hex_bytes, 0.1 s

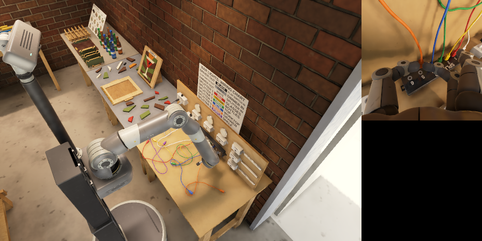R 206 1375 926, 11 76 64, -48 -52 70, 5, tips 0 -17 159, 30 93 178, 0 12 161, -30 92 178. Base. Camera 2280, 0 74 67, 100 0 0

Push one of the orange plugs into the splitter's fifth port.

7C27FD80F7F081E7ECFFF800800800800800800800800800800800800800800800
